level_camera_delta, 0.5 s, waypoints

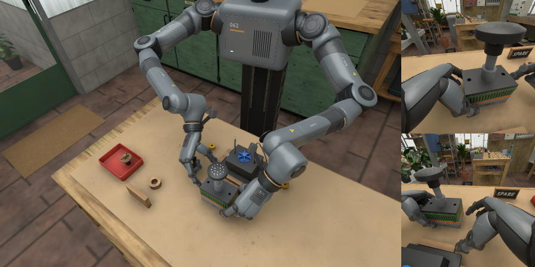R -39 665 465, 48 78 -39, -70 7 -71, 48, tips 17 2 124, 27 90 125, 6 44 75, -13 40 66. L 29 686 363, -45 84 31, 48 -6 87, 35, tips 17 -10 124, 26 -78 125, 6 -45 64, -14 -42 57. Base. Camera 1575, -6 72 69, 100 8 0

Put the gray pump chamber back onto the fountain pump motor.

R477516470500500500501t500499499i500501500m500500500r500500500 L500501500500500500485t502481498i498519496m500500500r500501500 B500500500
